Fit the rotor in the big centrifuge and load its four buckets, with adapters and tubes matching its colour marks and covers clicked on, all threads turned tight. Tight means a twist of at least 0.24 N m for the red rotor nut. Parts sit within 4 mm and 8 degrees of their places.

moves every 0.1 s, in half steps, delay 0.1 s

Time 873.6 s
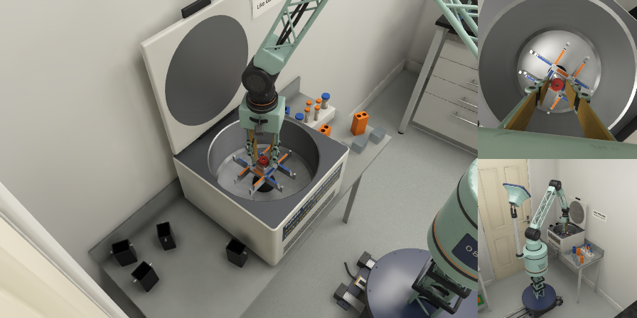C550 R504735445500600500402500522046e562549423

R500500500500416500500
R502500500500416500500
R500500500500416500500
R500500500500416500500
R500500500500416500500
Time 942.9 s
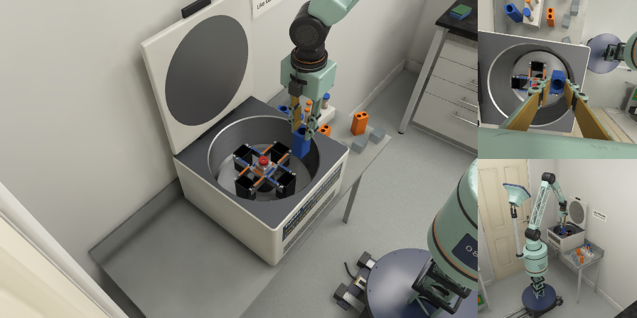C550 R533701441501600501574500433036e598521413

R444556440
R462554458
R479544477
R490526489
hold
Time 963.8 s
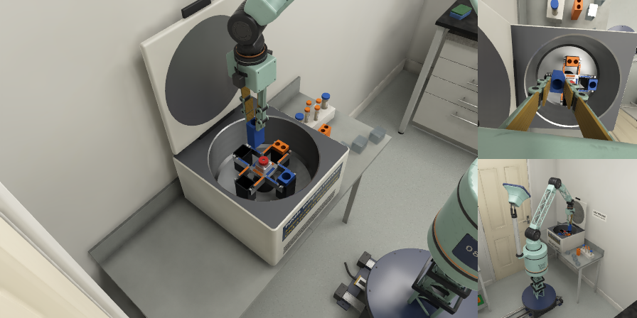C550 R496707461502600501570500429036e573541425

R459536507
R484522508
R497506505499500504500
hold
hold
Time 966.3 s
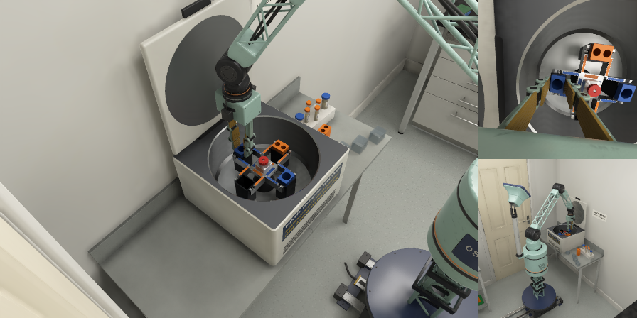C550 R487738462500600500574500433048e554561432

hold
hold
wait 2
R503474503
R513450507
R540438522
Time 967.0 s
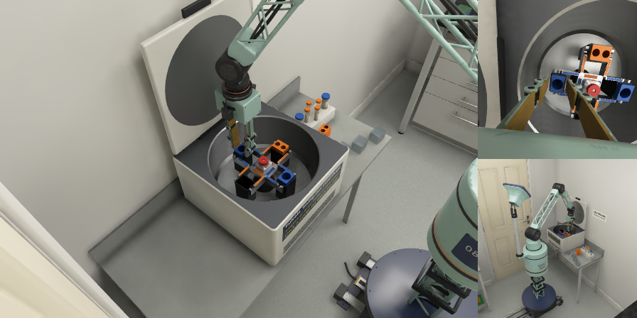C550 R487735462500600500574500433049e555561432

R569450537500500500505
R590460548
R595464549499500498500
R593470550
R594474553499498496500
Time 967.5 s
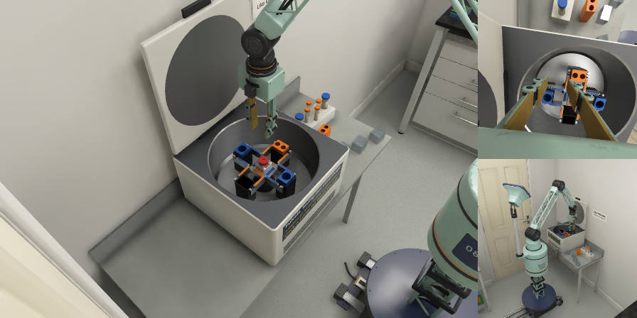C550 R509723473499600500574501433054e573545437

R596478555501496496500
R595484557501496496500
R595496559501496496500
R593510559501496496500
R590530556501496496500
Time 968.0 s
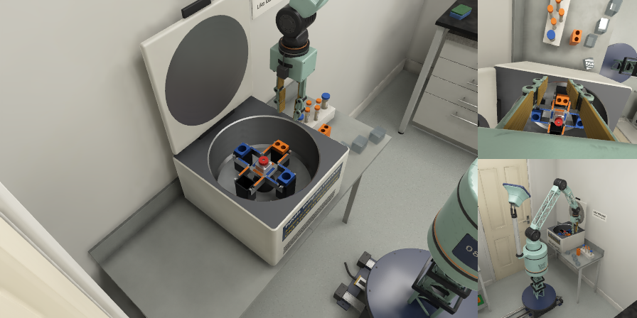C550 R533720488499600500577501436054e588539446

R586544553
R583556550501498496500
R580564545
R576570542
R575574540
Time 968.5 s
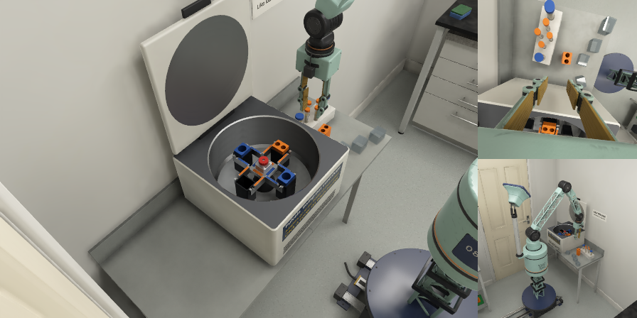C550 R553732500499600499578500437054e593543458

R568574536502500499500
R557572528
R539562519
R522548511
R509526504
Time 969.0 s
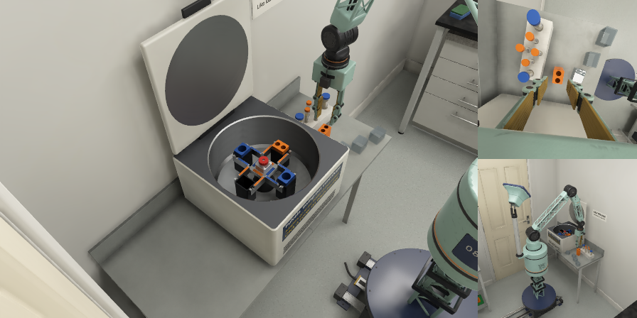C550 R567750507499600499578500437054e594554474

hold
hold
hold
R498520500
R498540500
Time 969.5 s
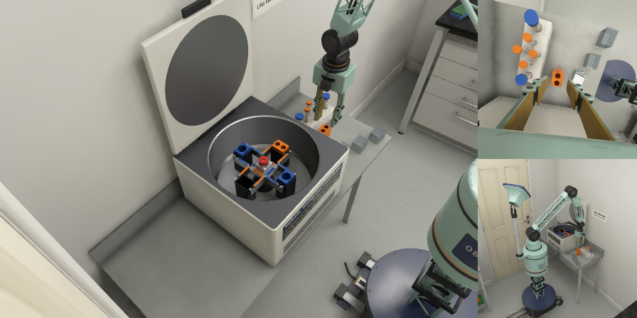C550 R568752508500600500578500437054e593557476

R498552500
R500548500
R500538500
R500530500
R500514502
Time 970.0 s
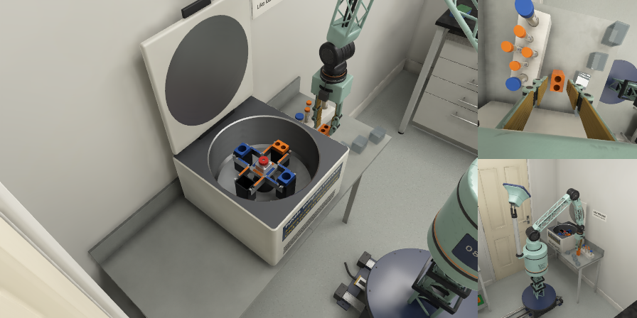C550 R567764507500600499578499437054e588565482

R500504500
R500500500
R500500500500500500460
R500500500500500500460
R500500500500500500460
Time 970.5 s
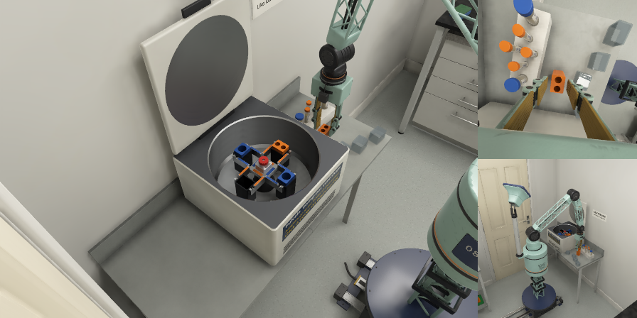C550 R567765508500600500578500437044e588567483

R500500500500500500460
R500500500500500500490
R500500500500500500490
R500500500500500500490
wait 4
R500478500
R499452498
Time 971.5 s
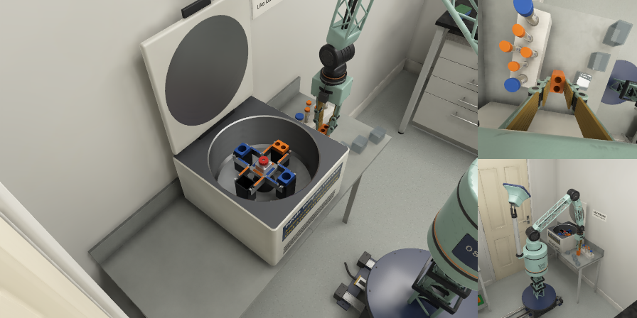C550 R567765508500600500578500437036e588567483

R495422497500502500500
R491404496500508500500
R488392491499518498500
R484388488499526498500
R479390485498532500500
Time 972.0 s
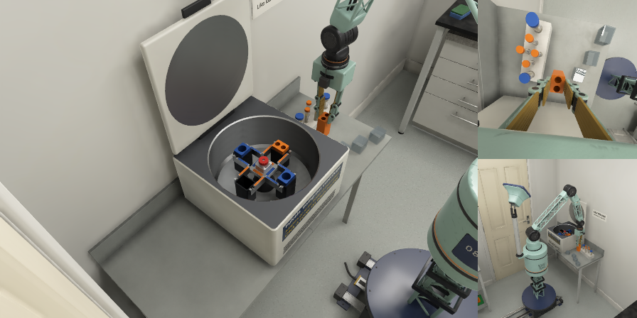C550 R566745507499600501574501433036e595551471

R477390482498534500500
R472392477498534500500
R466394469498536500500
R460402462498536500500
R451410454498538500500
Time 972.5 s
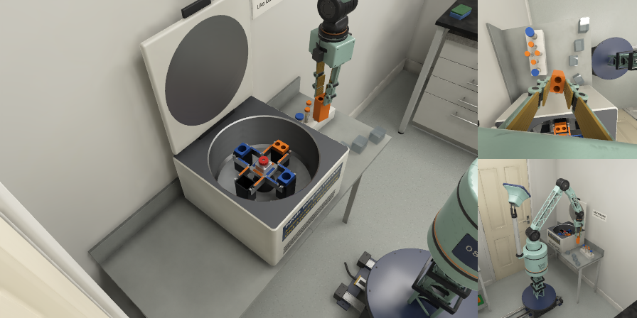C550 R559717501500600501550501414036e604534452

R441426443498538500500
R432440431498538500500
R426458423498540501500
R423474418498540501500
R421490416497540503500
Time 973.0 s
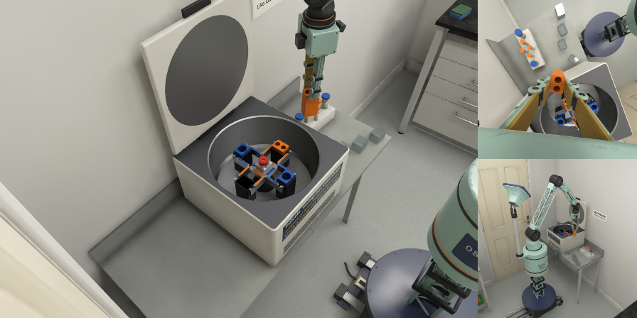C550 R544698485501600501518501402036e604525435

R419500415497538503500
R419508415497538503500
R419514415497538503500
R419518415497540503500
R421520416497538503500
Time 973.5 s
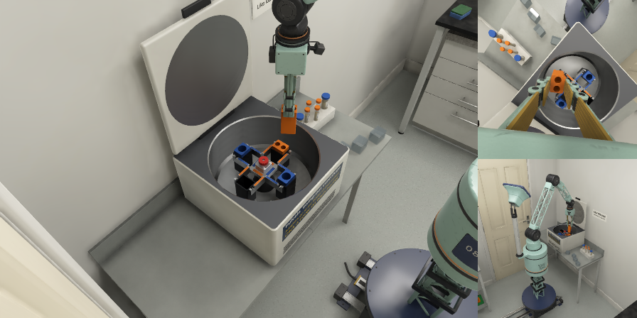C550 R524698464501600502483502402036e593527423

R421522418497536503500
R419526417497536503500
R418528419495536503500
R420530420497534503500
R425536425497530503500
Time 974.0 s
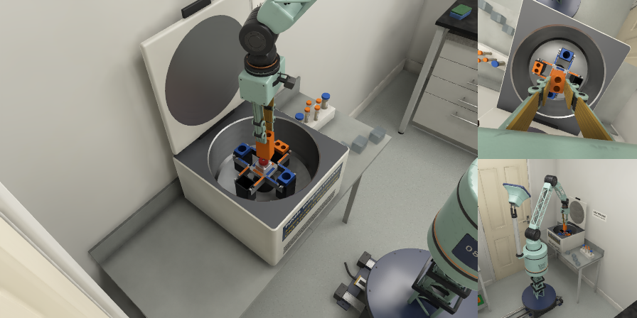C550 R502704441502600501448502414036e576535412

R432542433497526503500
R451542454497520503500
R471538473497514503500
R486524489
hold
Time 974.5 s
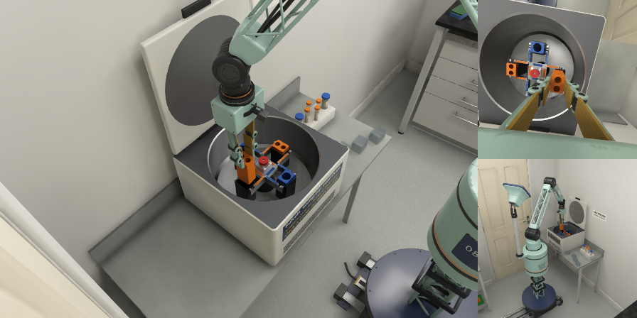C550 R489713428501600501433501425036e565542408

hold
hold
R498506500
R498512500
R498516500
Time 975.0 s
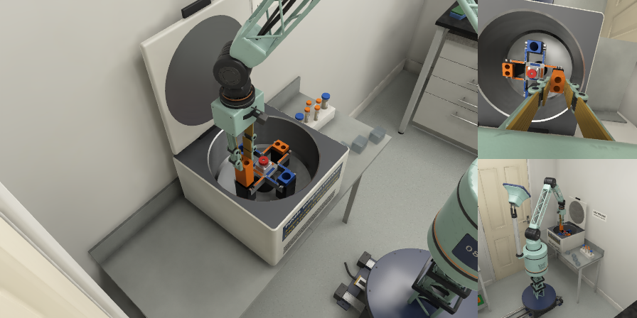C550 R489715428500600500433500426036e565543408

R500516498
R500520500
R500528500
R500546500
R500560500
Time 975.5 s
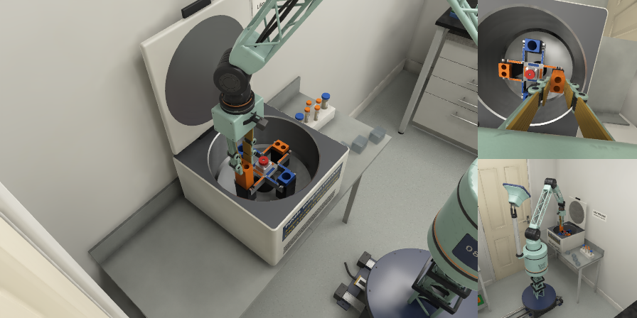C550 R488721428501600500433500425036e561547409

R500568500
R502568500
R500554500
R500540500
R500518500
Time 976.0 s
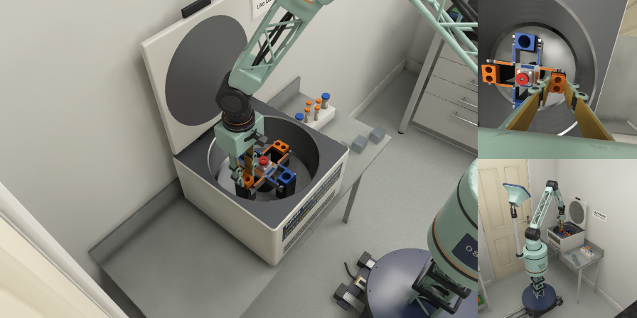C550 R488736428501600500433500425036e553555411

R500506500
hold
hold
R500504500500500500513
hold
hold
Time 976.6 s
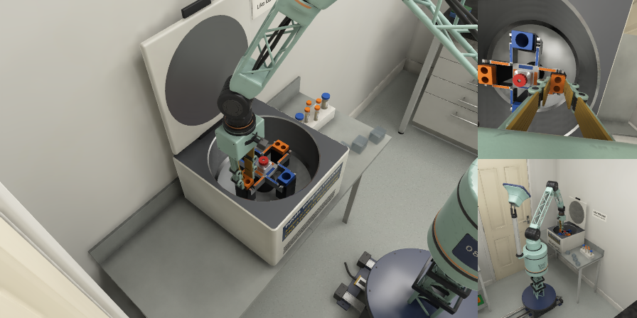C550 R489738428500600500433500425036e552556411

hold
hold
hold
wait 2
R503474505
R509448514500498500500
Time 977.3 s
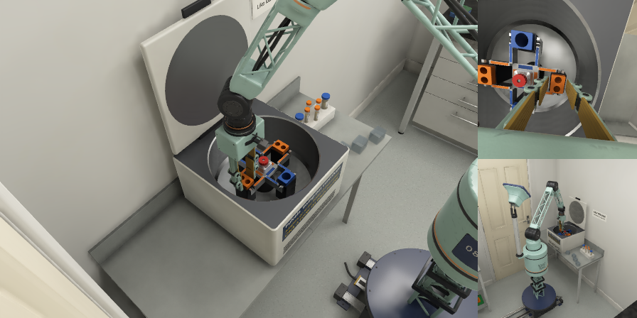C550 R489738428500600500433500425049e552556411

R527440543500490500500
R543452572500482500500
R555466591500478500500
R560468596500476500504
R558474596500474498500
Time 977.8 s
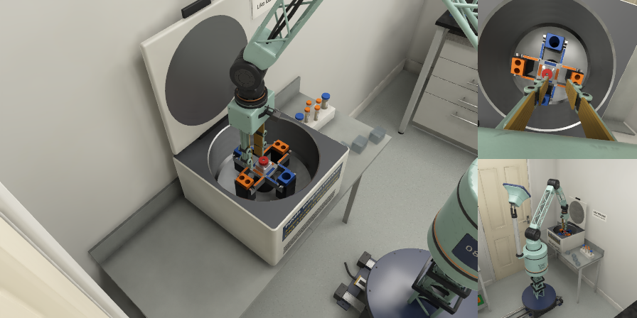C550 R498725443499600500444499417049e563547418

R559476598501472496500
R561480599503472497500
R559482598502472499500
R559486598502472499500
R561490599503472497500
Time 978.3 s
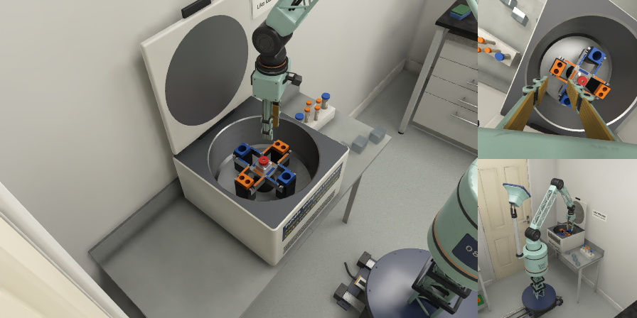C550 R513720468499600499466499406053e576542432

R561496599503474497500
R561500599502474499500
R561508600502474499500
R559516598502474499500
R558530596503476497500
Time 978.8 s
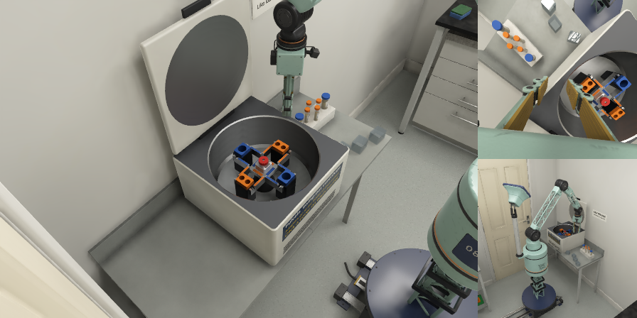C550 R530720497499600498492498400053e587543451

R554542593505478497500
R547558589504484499500
R541572579504490499500
R532582567
R521584550
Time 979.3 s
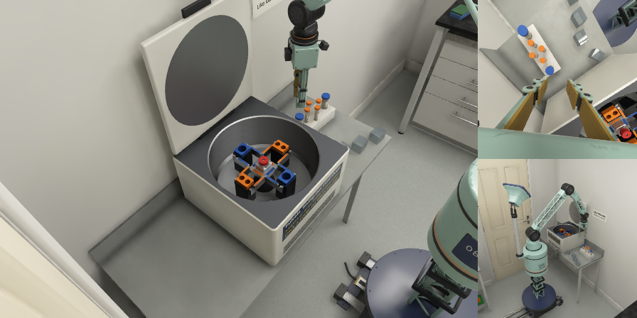C550 R542735518500600498505498400053e588554469

R513572532
R508556516
R503528505
hold
R498500500
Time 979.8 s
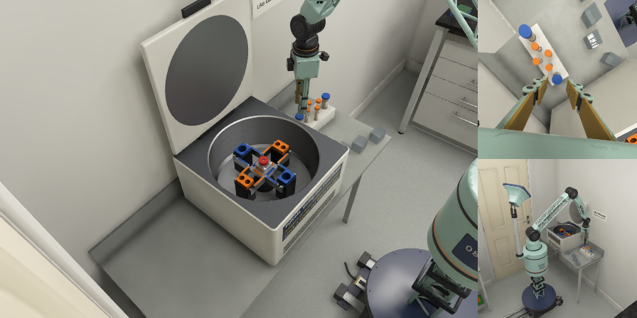C550 R544747523500600500505500400053e586562476

hold
hold
R500500498
hold
R500500498
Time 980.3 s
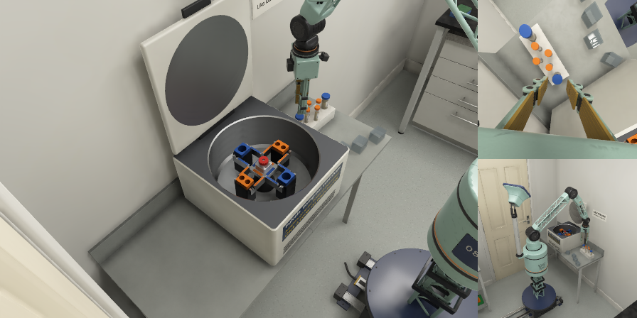C550 R544747523500600500505500400053e585562476

hold
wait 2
R500522502
R500542502
R498556501
R498550500
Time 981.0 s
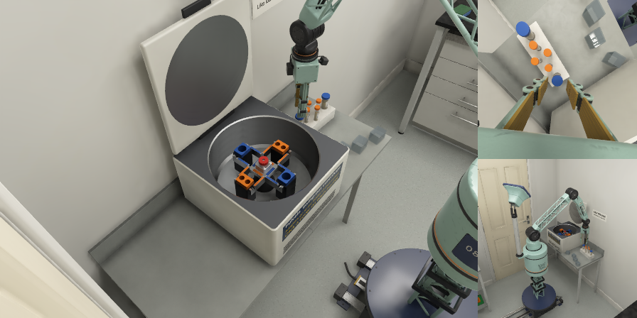C550 R544753523500600500505500400053e584565477

R500540500
R500532500
R500516500
hold
hold
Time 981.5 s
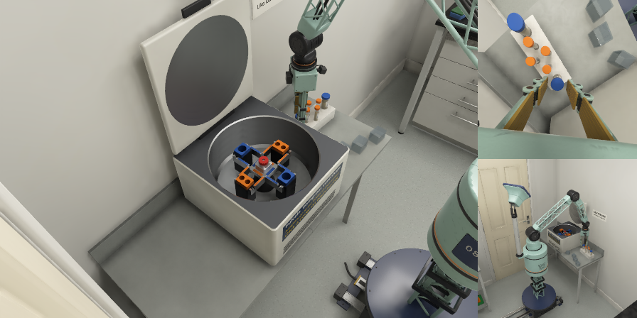C550 R544761523500600500505500400053e580572481

R502500500500500500460
R500500500500500500460
R500500500500500500460
R500500500500500500460
R500500500500500500466
hold
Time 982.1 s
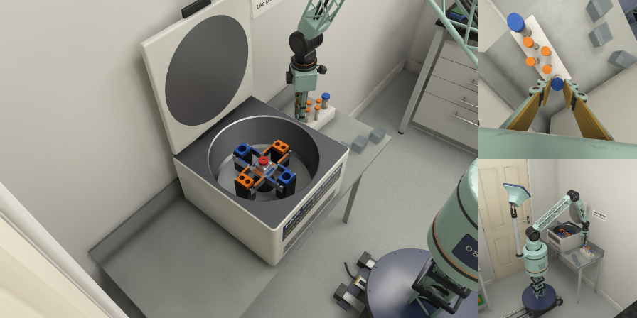C550 R544761523500600500505500400033e580572481

hold
hold
hold
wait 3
R500500502
hold
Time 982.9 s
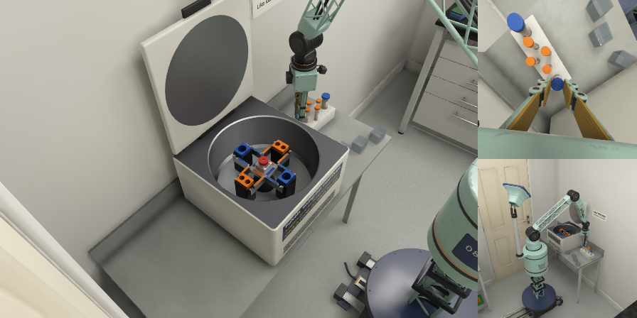C550 R544761523500600500505500400033e581572481

hold
hold
R500478500
R500452500
R500424498
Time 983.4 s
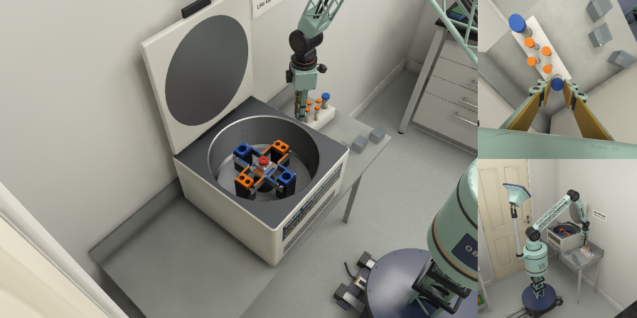C550 R544758523500600500505500400033e581571481

R501412494
R504404474
R506402456
R505402442
R507404436
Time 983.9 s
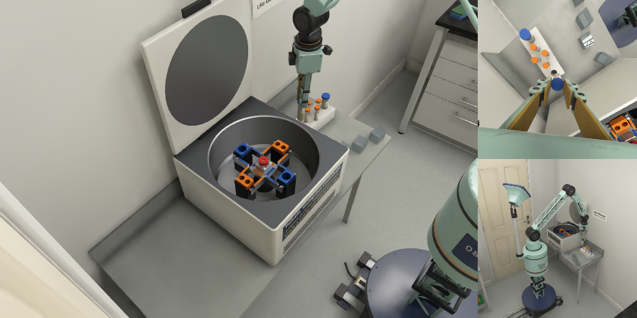C550 R545735517499600501505501400033e589554469

R506406432
R504406431
R503408427
R499412424
R494420419
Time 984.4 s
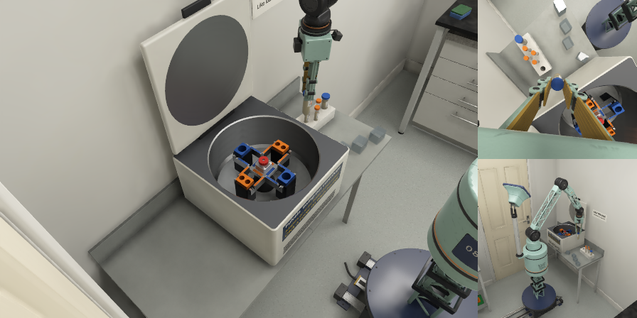C550 R546708497499600502505502400033e601531445

R490428411
R482444403
R473462395
R461486392
R455504393
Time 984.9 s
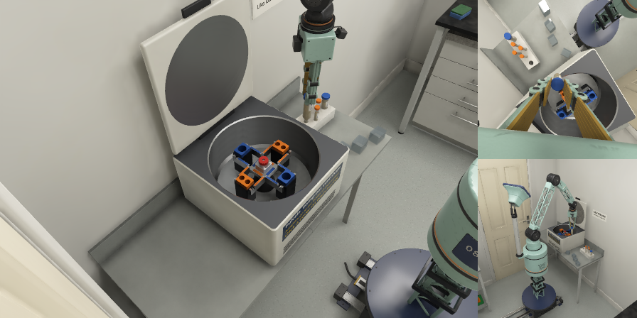C550 R542695474500600502505502400033e605523429

R453514393
R451518392
R451520394
R450524396
R456530399
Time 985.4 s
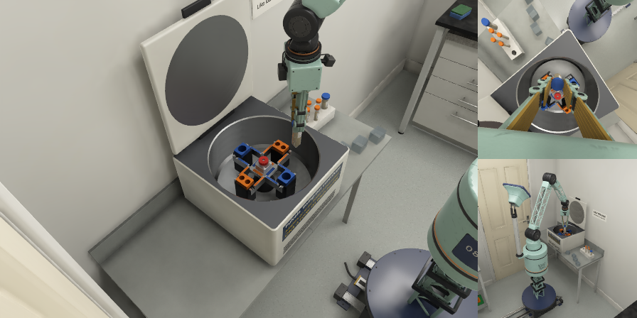C550 R530699447501600502505502400033e598522416

R462534409
R470538434
R482536461
R492524484
hold
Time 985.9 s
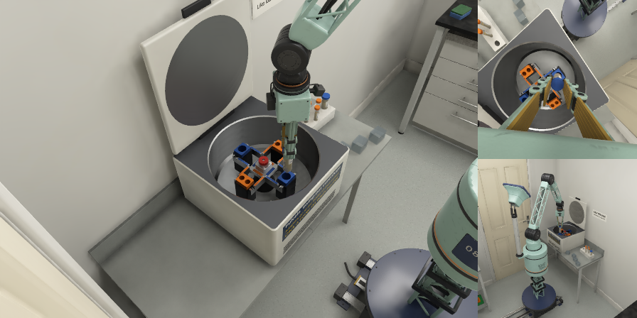C550 R522707430501600501505501400033e588526408

hold
hold
R498506500
R498512500
R498516500
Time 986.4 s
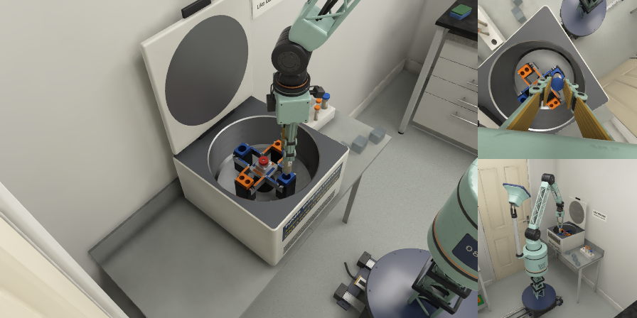C550 R522709430500600500505500400033e586527408

R498516500
R500518500
R500522500
R500528500
R500534500
